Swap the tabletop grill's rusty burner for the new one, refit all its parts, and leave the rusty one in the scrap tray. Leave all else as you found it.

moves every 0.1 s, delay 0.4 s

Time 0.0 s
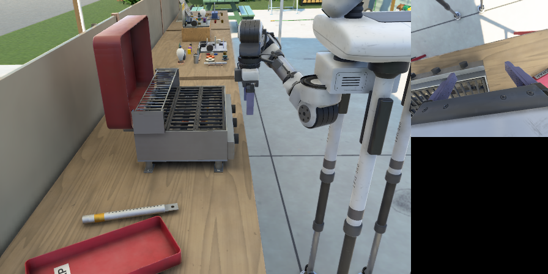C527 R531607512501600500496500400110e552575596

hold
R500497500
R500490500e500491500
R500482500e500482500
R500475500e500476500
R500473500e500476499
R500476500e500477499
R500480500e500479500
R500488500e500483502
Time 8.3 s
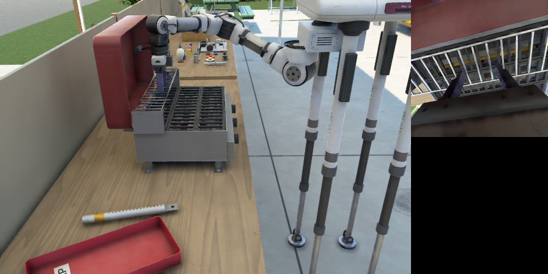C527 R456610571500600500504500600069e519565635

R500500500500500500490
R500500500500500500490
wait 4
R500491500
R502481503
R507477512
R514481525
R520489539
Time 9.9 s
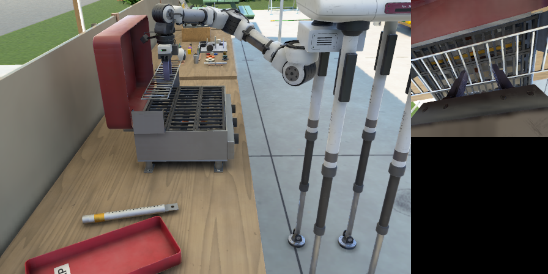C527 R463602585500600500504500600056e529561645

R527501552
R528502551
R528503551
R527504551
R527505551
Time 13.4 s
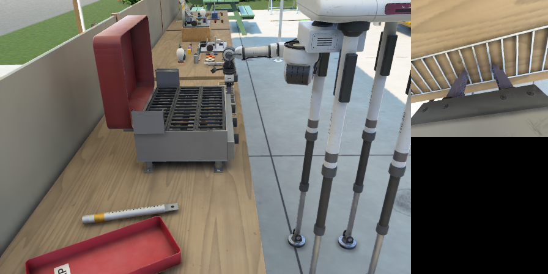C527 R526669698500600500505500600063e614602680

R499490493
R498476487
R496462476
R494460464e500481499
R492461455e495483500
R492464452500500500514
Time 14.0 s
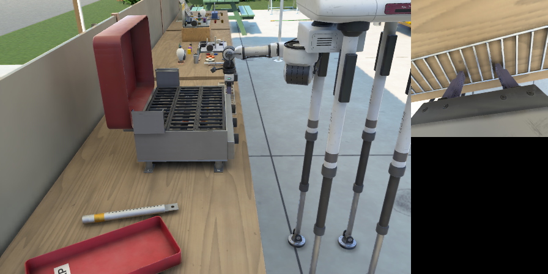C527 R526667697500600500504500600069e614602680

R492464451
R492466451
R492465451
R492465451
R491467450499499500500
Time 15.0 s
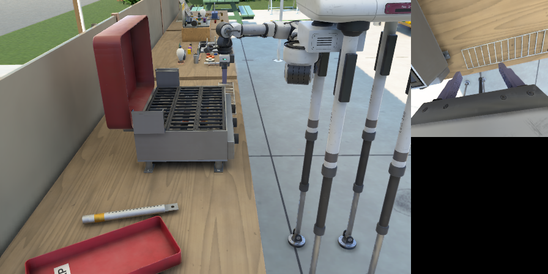C527 R517629650500600500504500600083e603579679

R490497440e454485492
R490499440e446499493
R490499440e443500490
R489500441e440503486
R490499441e440501480
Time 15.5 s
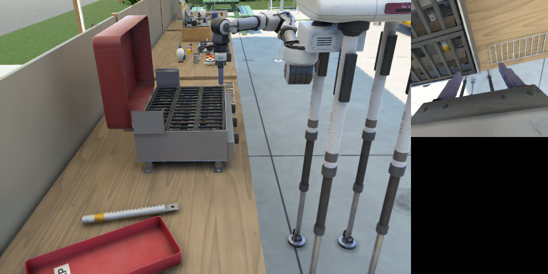C527 R513623624500600500504500600083e589570677

R490500440e441500475
R490499440e440504470
R490499441e443503466
R492500449
R493500460
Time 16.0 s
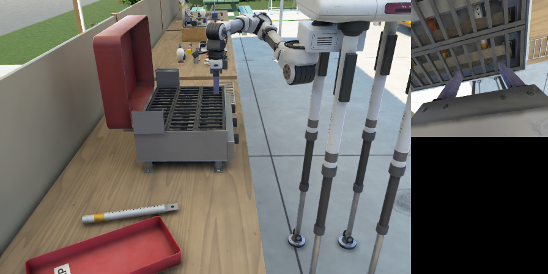C527 R507622592500600501504499600083e554569669

R496500478
R498499492
hold
hold
hold
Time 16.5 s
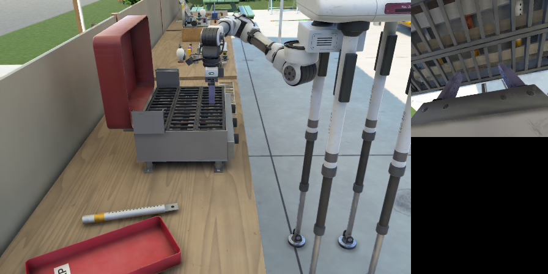C527 R502622569500600501504499600083e533567654

R500512500
R500522501
R500523501
R499515501
R500507500
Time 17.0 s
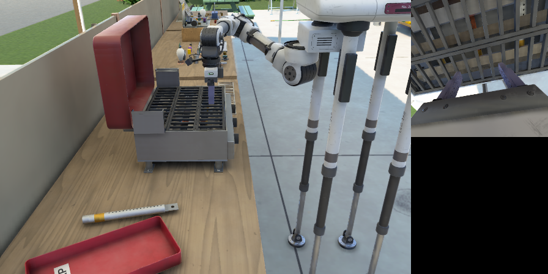C527 R502622569500600500504500600083e533567654

R500503500
hold
R500500500500500500460
R500500500500500500460
R500500500500500500460
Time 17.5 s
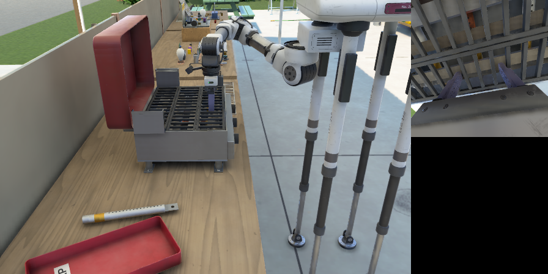C527 R502630569500600500504500600083e532570655

hold
R500500500500500500460
R500500500500500500490
R500500500500500500490
R500500500500500500490
hold
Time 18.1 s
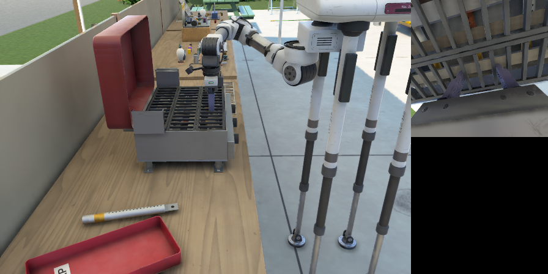C527 R502630569500600500504500600070e532570655

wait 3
R500489501
R501480503
R502474515
R505475529
R506483545
R507491553
R508496558e546519536
R509497559
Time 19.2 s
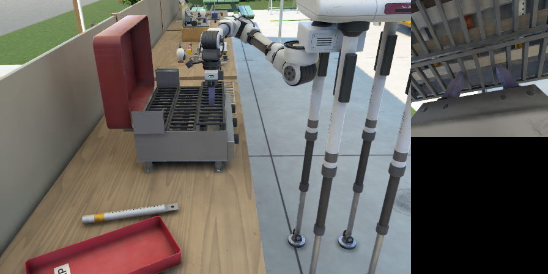C527 R503623575500600500504500600070e538568659

R509498559
R509498559
R509498559e556502517
R508498559e556498512
R508497560e554493506
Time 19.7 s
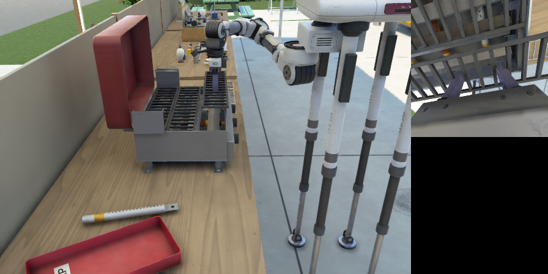C527 R507621600500600500503500600070e556575672

R508498559e550495503
R509497559e544498501
R509497559e537505501
R508498559e535496497
R508498559e531493495
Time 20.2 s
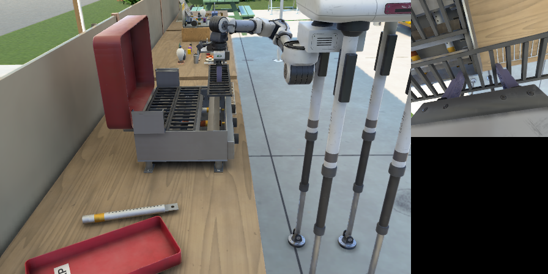C527 R512621632500600499503501600070e588578680

R508497558e524497496
R508497558501501500500
R508498559
R508500558e513494496
R507506555e509493496
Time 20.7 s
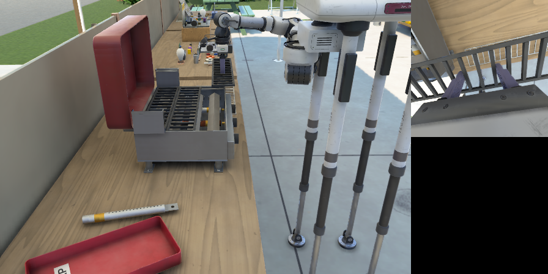C527 R517621661500600499503501600070e605578679

R507515551e506501499
R505529541
R503540531
R501549517
R500554508
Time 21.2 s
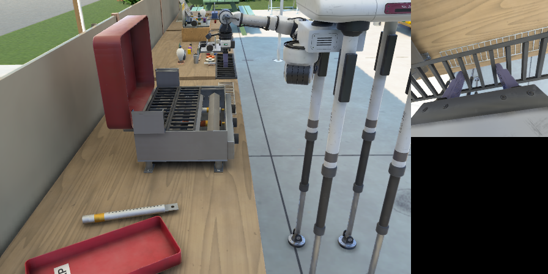C527 R521623687500600499503501600070e610578677

R499557502
R499556500
R499548499
R500537499
R500524500
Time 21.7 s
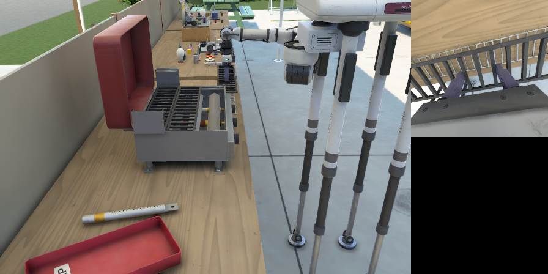C527 R523649698500600500504500600070e612592680

R500516500500500500513
R500507500
hold
hold
hold
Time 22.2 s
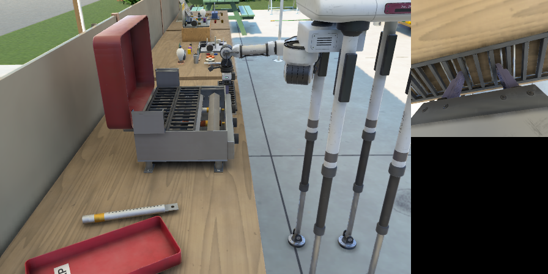C527 R523667698500600500504500600070e612600680

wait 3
R499487497
R497474491
R492462479
R489459467
R486461458
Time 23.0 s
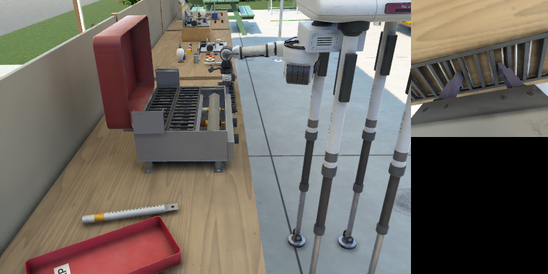C527 R523668698500600500504500600081e611600680

R485463456
R485465454
R482464444e479485501
R484467452
R484470455
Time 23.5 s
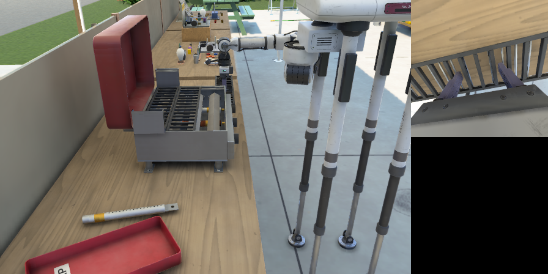C527 R518652685500600501505499600079e608590680

R485470454
R485470453
R484473451
R483478450
R482484448
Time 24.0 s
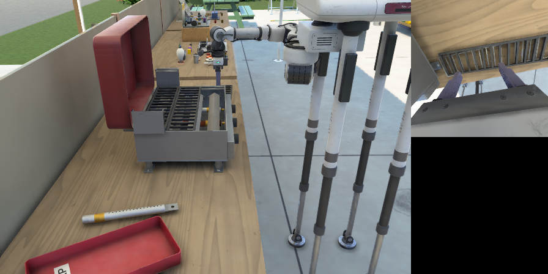C527 R510635662500600501504499600083e597581680

R482489447
R482493446
R482497446
R481499445e453499487
R481500445e449508486
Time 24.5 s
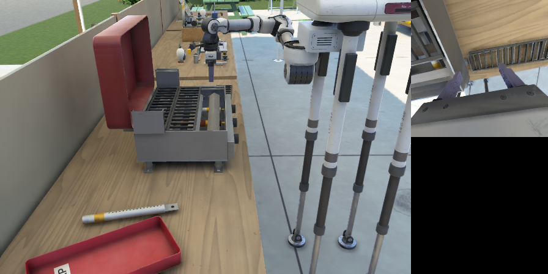C527 R501623637500600501504499600083e579571677

R481500445499500500500e450506482
R482499446e454497476
R482499446
R482499445e454502470
R481499445e452511469
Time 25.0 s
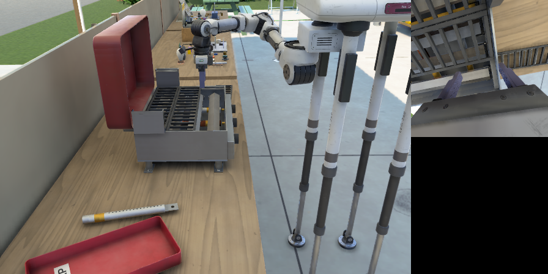C527 R492622612500600501504499600083e560570672

R482500447e456509466
R485500455
R489499464
R493499480
hold
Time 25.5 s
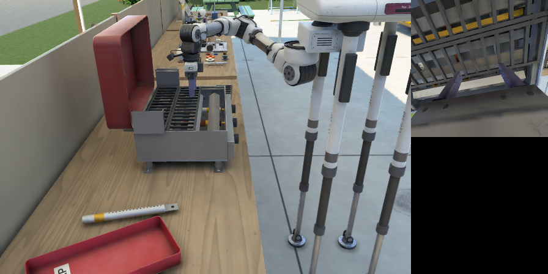C527 R483622585501600500504500600083e536570658

hold
hold
hold
R500512499
R500523499
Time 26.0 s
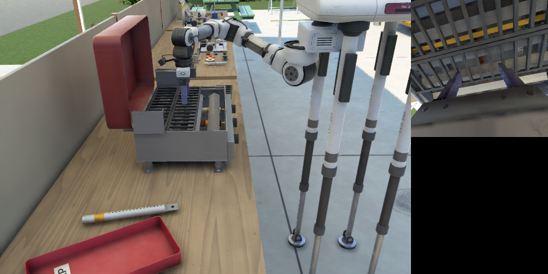C527 R477622570500600501504499600083e525570647

R500525499
R500516500
R501507500
R500503500
hold
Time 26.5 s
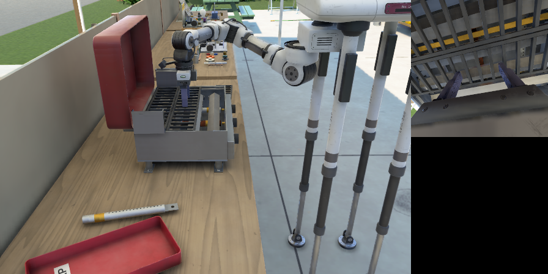C527 R477626570500600500504500600083e524572647

R500500500500500500460
R500499500500500500460
R500499500500500500460
hold
R500500500500500500460
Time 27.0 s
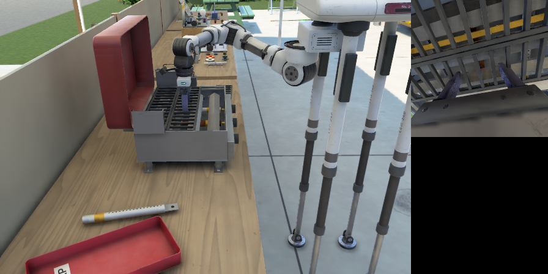C527 R477631570500600500504500600083e524574648

R500500500500500500490
R500500500500500500490
R500500500500500500490
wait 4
R505491500
R510481502
R515474512
R518474525
